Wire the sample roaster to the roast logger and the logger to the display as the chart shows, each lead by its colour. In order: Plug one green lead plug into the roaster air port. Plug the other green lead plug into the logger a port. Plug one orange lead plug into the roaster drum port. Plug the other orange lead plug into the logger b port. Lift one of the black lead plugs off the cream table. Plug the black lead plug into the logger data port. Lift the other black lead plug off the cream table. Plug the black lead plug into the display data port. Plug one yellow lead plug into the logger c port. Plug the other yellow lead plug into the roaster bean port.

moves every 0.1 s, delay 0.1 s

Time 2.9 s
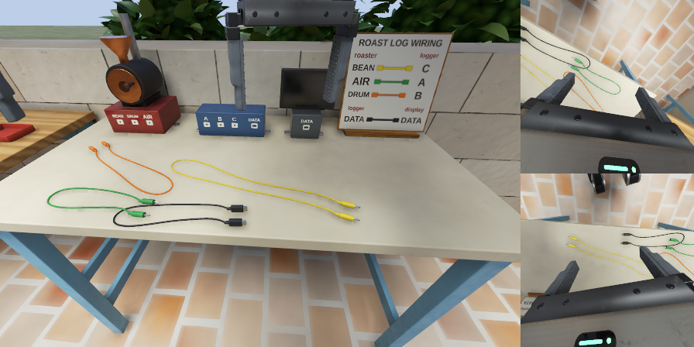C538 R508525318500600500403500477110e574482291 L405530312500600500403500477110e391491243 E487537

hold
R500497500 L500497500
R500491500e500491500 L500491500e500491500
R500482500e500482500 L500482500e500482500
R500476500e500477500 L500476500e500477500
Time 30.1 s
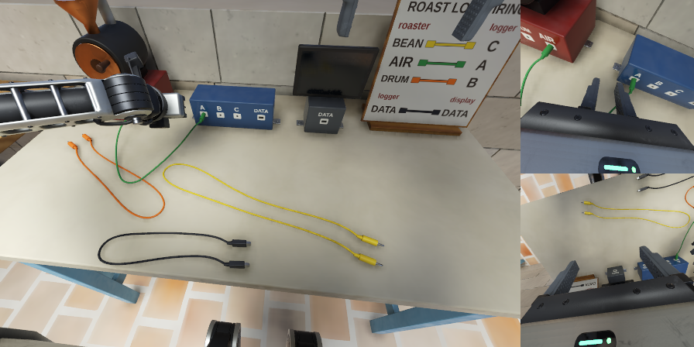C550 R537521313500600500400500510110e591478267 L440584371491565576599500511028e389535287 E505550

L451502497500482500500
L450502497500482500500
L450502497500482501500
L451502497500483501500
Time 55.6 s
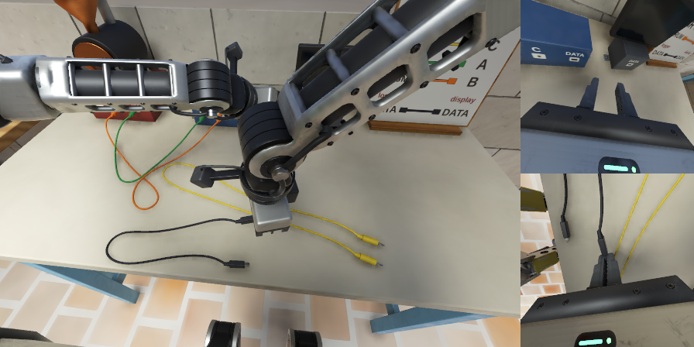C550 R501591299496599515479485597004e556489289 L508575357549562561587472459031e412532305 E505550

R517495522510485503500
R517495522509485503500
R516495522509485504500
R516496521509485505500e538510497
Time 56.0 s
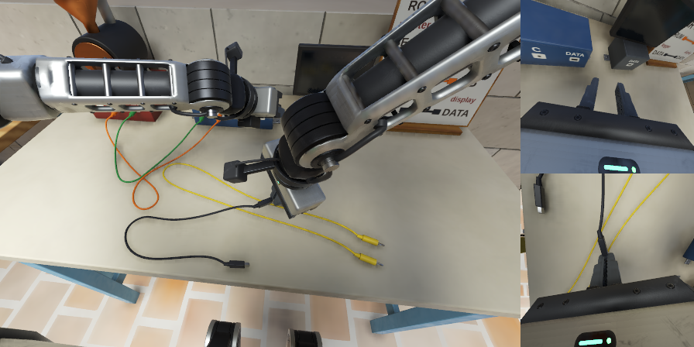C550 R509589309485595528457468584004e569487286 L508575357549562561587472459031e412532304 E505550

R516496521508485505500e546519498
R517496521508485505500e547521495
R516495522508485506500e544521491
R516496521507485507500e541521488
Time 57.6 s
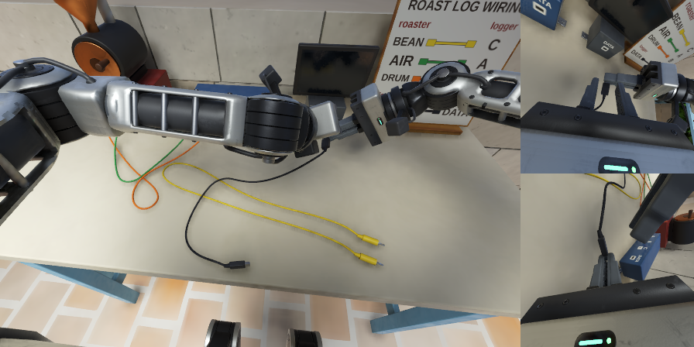C550 R536581345424563516438422513004e613532274 L531571336546556569585450484031e432540310 E505550

R508497512501491506500 L516512511499493494500
R504499506501495503500 L508508510
R501500502 L502503504500500499500
hold
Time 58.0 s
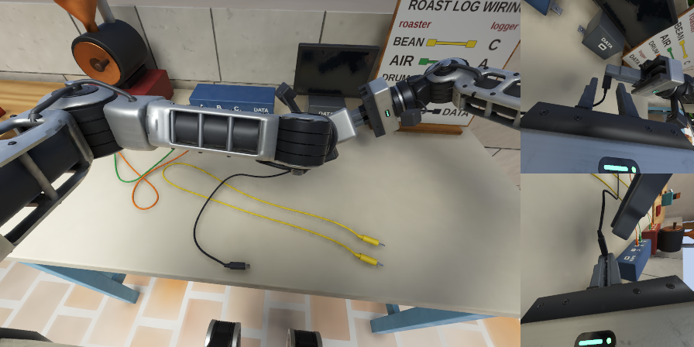C550 R540580349418557508444418506004e609537278 L537575339544553572582443492034e441546310 E505550

hold
hold
hold
L505504505
L510509509501499499500
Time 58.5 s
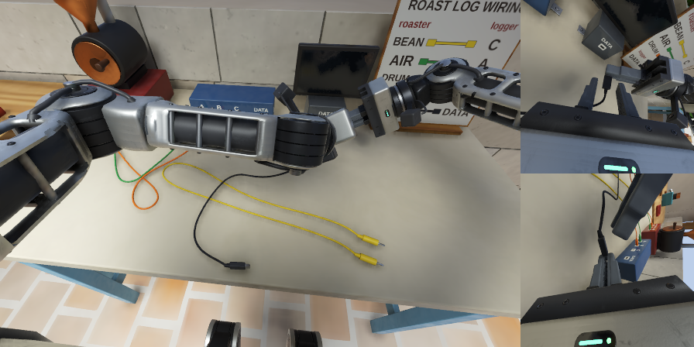C550 R540580349418557508443418506004e609537278 L536575339545553572582443492034e441546310 E505550

L511512511
L510511509
L506507506
hold
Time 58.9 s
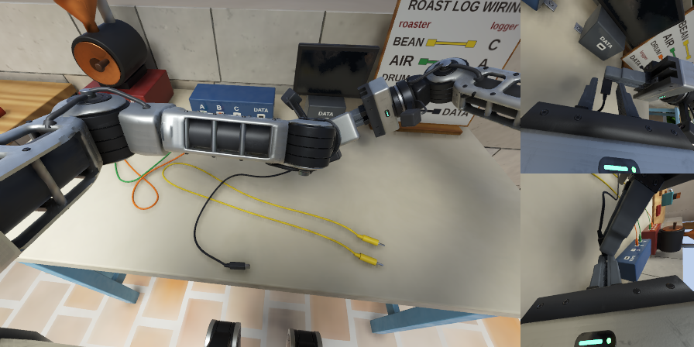C550 R540580349418557508443418506004e609537278 L541579343544552573581443492034e445549309 E505550

hold
L500500500500500500466
L500500500
hold
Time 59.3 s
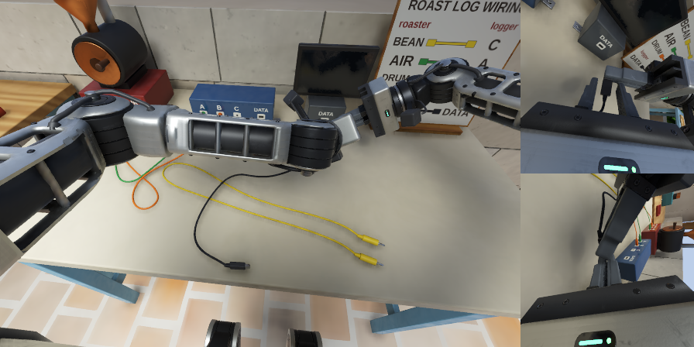C550 R540580349418557508443418506004e609537278 L541580344544552573581443492017e445549309 E505550

hold
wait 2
R500500500500500500521
hold
hold
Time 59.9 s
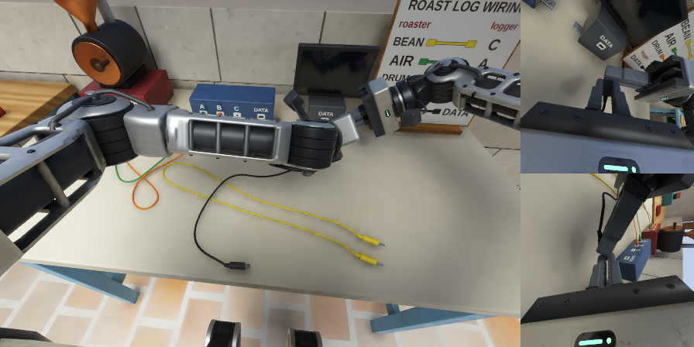C550 R540580349418557508443418506021e609537278 L541580344544552573581443492016e445549309 E505550

hold
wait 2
R510494499 L494504498
R519487499 L486508498e487501499
R522484498 L477509503501500504500e481496500
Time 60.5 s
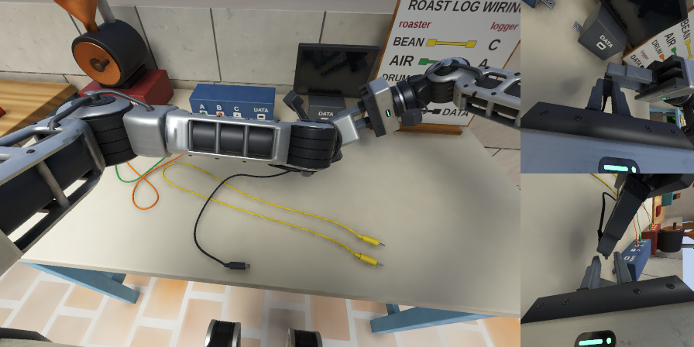C550 R541580349418557508443418506025e610537277 L540580343544552573581442492016e444549309 E505550

R519487498 L469508509501500510500
R512492499 L462506516501500514500
L458505521501500517500
L456505524501500518500e480479501
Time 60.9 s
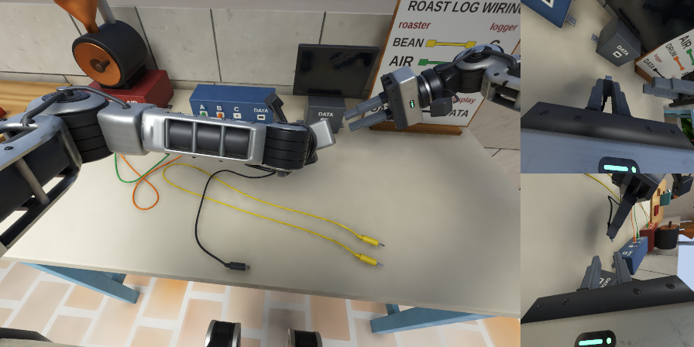C550 R549574349418557508443418506025e612535275 L528584347538556574588453491016e435547309 E505550

L456504524502500519500
L458505524502500518500
L461507525501499517500
L469510528501499515500
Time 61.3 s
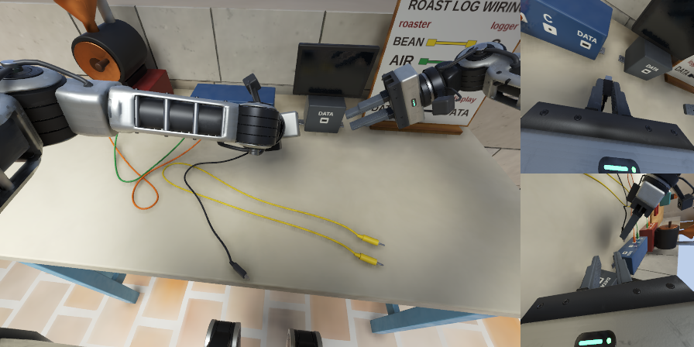C550 R549574349418557508443418506025e612535275 L509586357522562575597478490016e426539309 E505550

L479514529501500513500
L490514526501500509500
L497513520500500506500e513501503
L500508511e509499502
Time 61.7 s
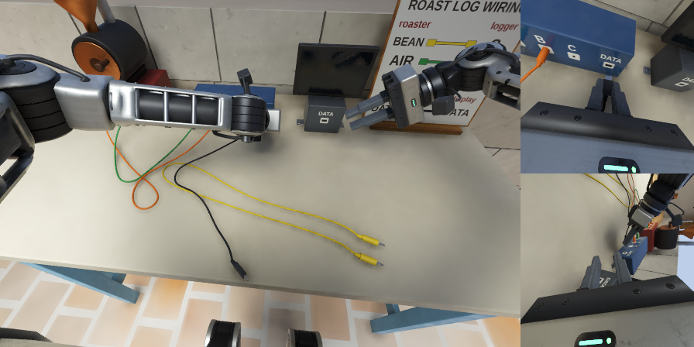C550 R549574349418557508443418506025e612535275 L500591369509564576599497490016e427538309 E505550

L501502504
hold
L500500500
L500500501
L500500506501500500500
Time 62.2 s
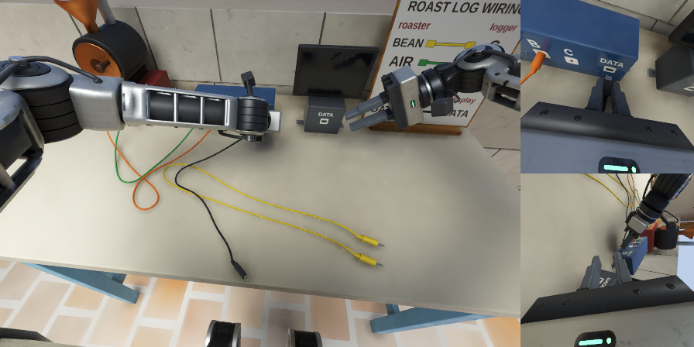C550 R549574349418557508443418506025e612535275 L500594372508565576599500490016e429538310 E505550

L501500510
L501500511
L501500510
L501500510
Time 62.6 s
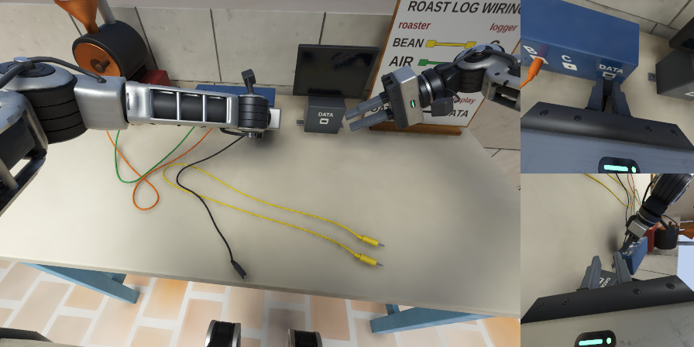C550 R549574348418557508443418506025e612535275 L500594375508564576600500490016e430539310 E505550

L501499513
L501499512
L500499508
L500499502
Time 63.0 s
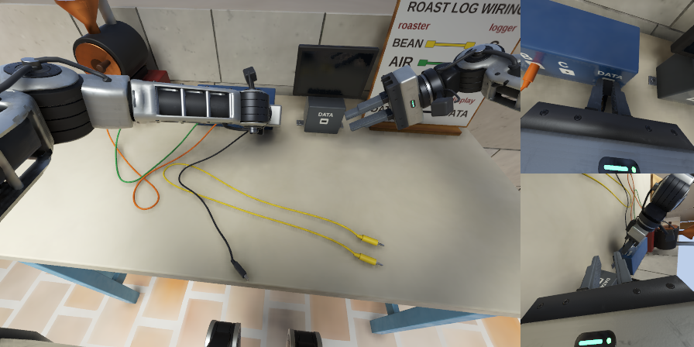C550 R549574349418557508443418505025e612535275 L500594378508565576599500490016e432539311 E505550

L499499499
L499499498
hold
hold
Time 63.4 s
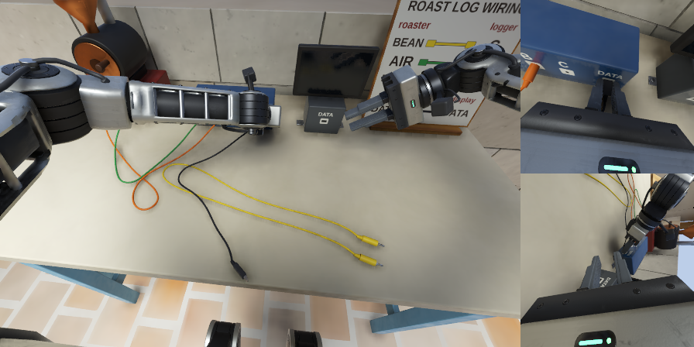C550 R549574348418557508443418506025e612535275 L500594377508564576599500490016e431539310 E505550

L500499498500500500516
hold
hold
hold
hold
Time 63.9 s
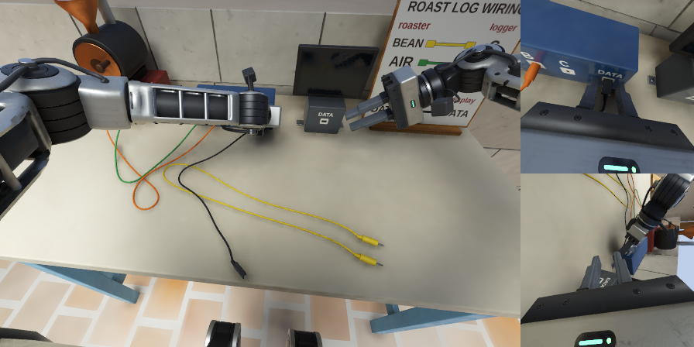C550 R549574349418557508443418506025e612535275 L500594377508564576599500490032e431539310 E505550

hold
R498500498499504497500 L499490491
R496500497497509495500 L498480482499501501500
R493499495496513493500 L497477472498506501500e480481497
R492500494494515492500e507481491 L496482468496512501500e488487498
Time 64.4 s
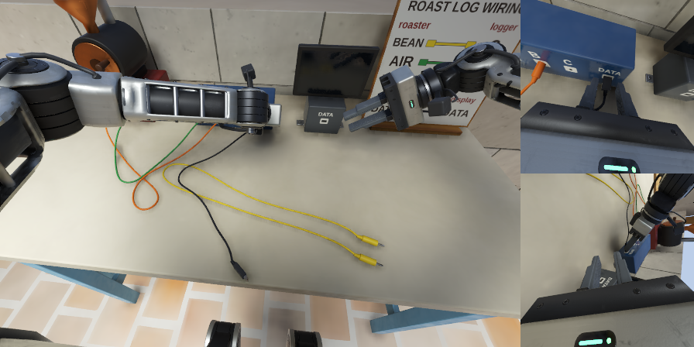C550 R548575348421560512441420511025e614533273 L500590373508564576599500489032e428537310 E505550

R492500493493516491500 L496490469494515501500e472488492
R492499493493516492500 L496496472493517501500e472488491
R492500493492516493500 L496500474493518502500
R492501494491516494500 L497501476493518503500
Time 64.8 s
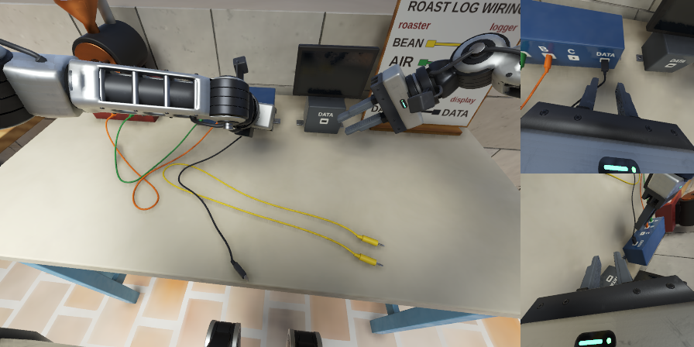C550 R544574345435572524437431535025e616523270 L498584359524571566594500466032e415530306 E505550

R492500494490516495500 L497501476494518503500
R492500493490517495503 L497501475494518503500
R492500494490517496500 L496501475494518504500
R492500494489516497500 L496500476494518504500
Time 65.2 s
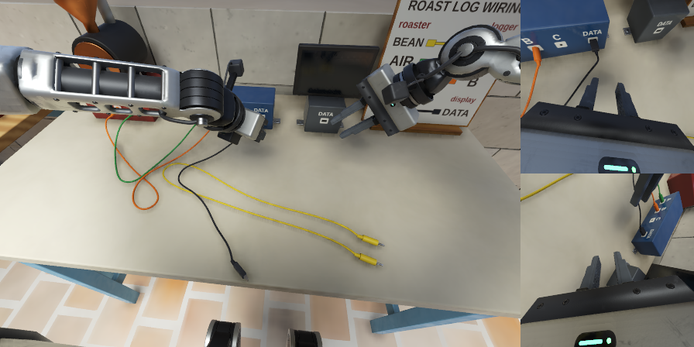C550 R541574342447580527443443559028e613515272 L496585348536578552582500442032e407526302 E505550

R492500494489516498500 L497501476495517504500e489491493
R492500494489517498500 L497501475495517505500e494489495
R492500494490517499500 L497501475495517506500
R492500494490517500500 L497501476496518506500
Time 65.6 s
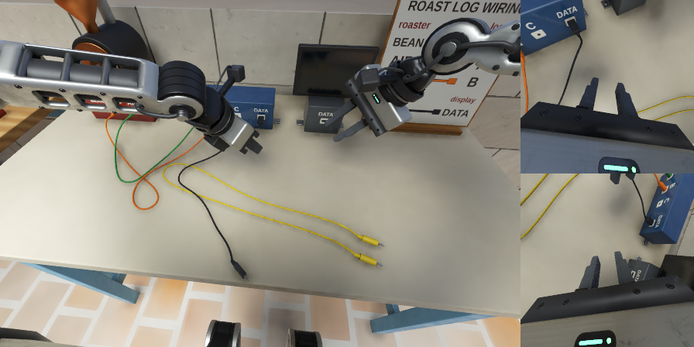C550 R538574340455586526456454577028e610510274 L495585339541583537567500425032e404523300 E505550

R493500494490516501500 L496501476496518505500
R493500494489516502500 L496501476496518506500
R492500494490517503500 L497501475497518506500
R492500494490517504500 L498501475498518506500
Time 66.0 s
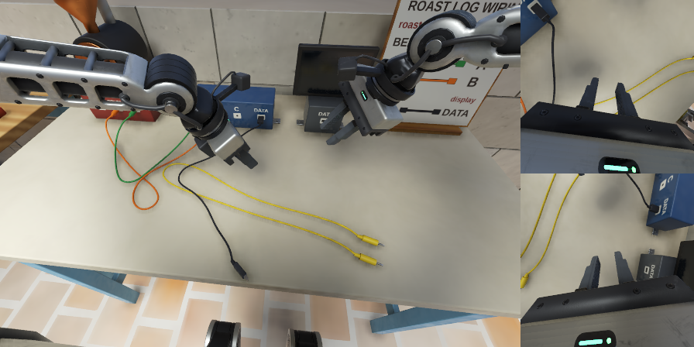C550 R534574337460589523477466591028e606506276 L493585328542588521545500411032e402521298 E505550

R492500494491517504500e494492502 L497501476498517507500
R493500494491516504500e495492501 L497501476498517507500
R493500494491516505500e496495501 L496501475498517507500
R493501494492517506500e498495499 L496501475499518507500
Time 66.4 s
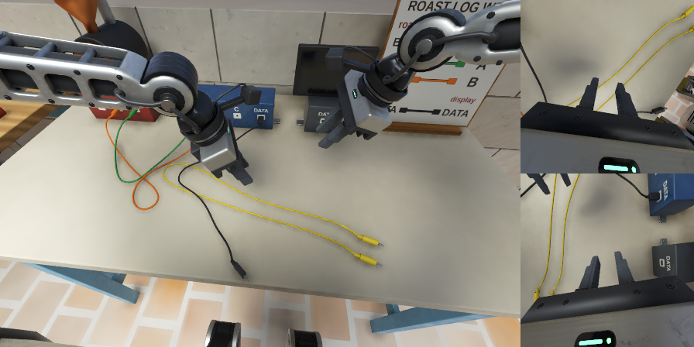C550 R531574334460590520506481598028e603502277 L492586317536593507517501401032e403520299 E505550

R493500494493517506500 L497501475500518507500
R493500494493517507500 L497501476500517507500
R493500495493517508500 L497501475500517507500e508491504
R493500495493517508500e504504498 L497501475500518507500
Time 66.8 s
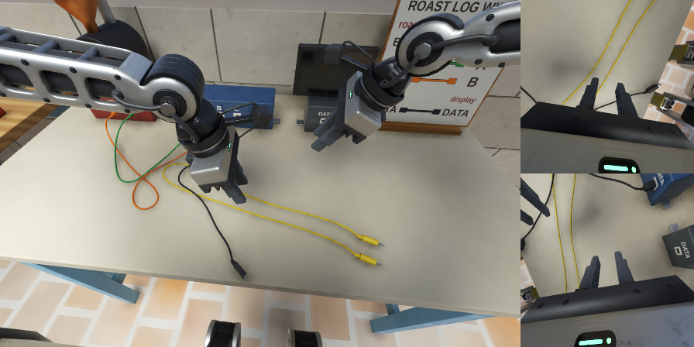C550 R528575332458588521529492595028e602501277 L491586307528596499494501400032e405518300 E505550

R493500495494516508500e505504498 L497501476501517507500
R493500494495516508503e504502497 L497502476502517506500
R493500494496517508500e504501496 L497503477502518506500
R493500494496516508500e506505497 L497505478502517506500
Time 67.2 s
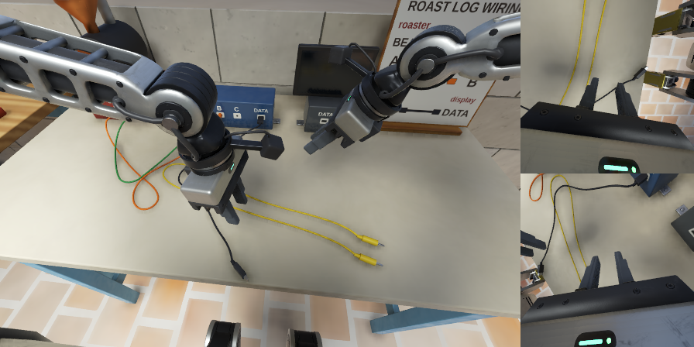C550 R525575330453585524552505585031e604501276 L489587297518598495468501405032e410515302 E505550

R495500496497513507500e507508498 L497507479503517506500
R497500497498510505500e506508498 L497510480503518506497
R498500498499506503500 L497512481503517506500
L498514483504516505500
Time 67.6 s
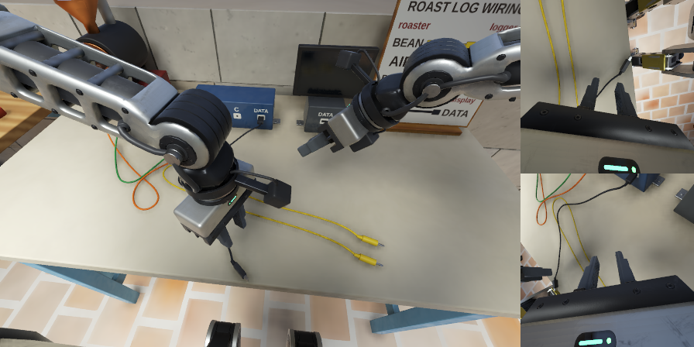C550 R522575328450581530568515572031e607504274 L488590286506600496441500419029e419514306 E505550

L498513487504514504500
L499511492503510503500
L500506496501505502500
L500502498
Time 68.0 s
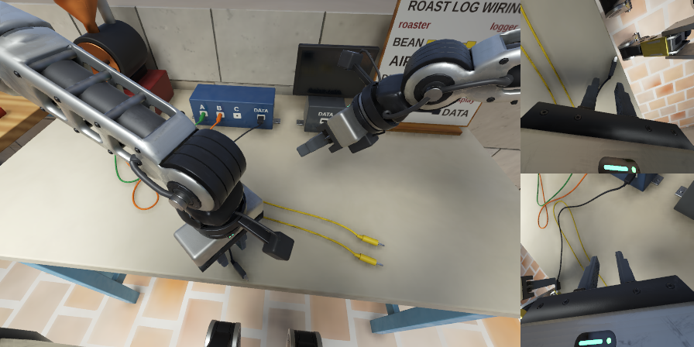C550 R522575328449581531568516572031e607504274 L487595281500600501428500431029e425515308 E505550

hold
hold
L507503491500501500490
L515508483
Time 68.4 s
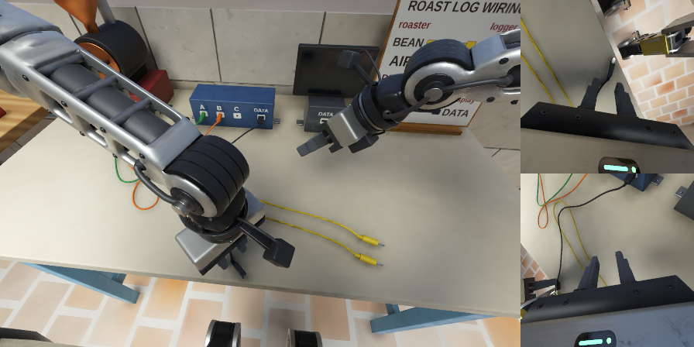C550 R522575328449581531568515572031e607504274 L487596281500600500427500431025e425515308 E505550

L518511479500501499500
L516513481
L509515488
L503516496
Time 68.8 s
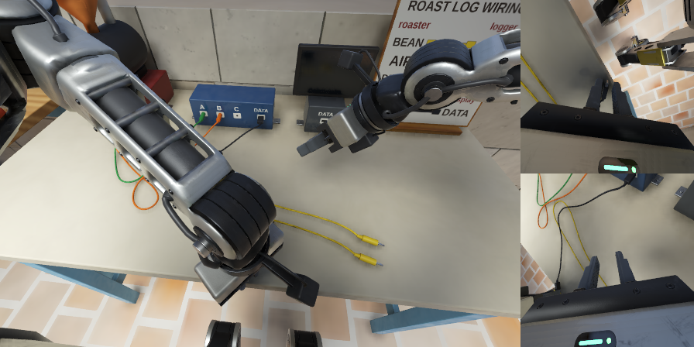C550 R522575328449581531568515572031e607504274 L494601273500600500426501432019e437519311 E505550

L500510500
hold
hold
L500500500500500500481
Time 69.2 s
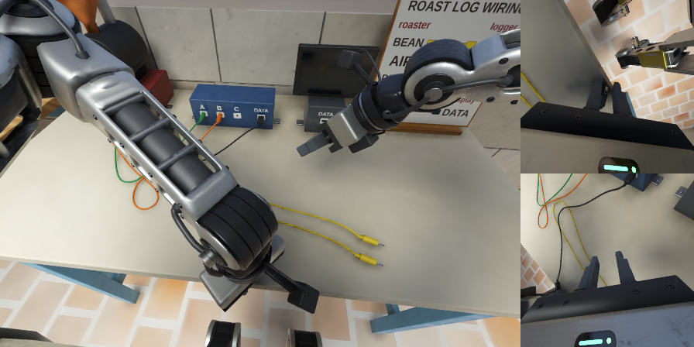C550 R522575328449581531568515572031e607504274 L494604272501600500427501432019e440523312 E505550

hold
hold
hold
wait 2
L500489502498496502500
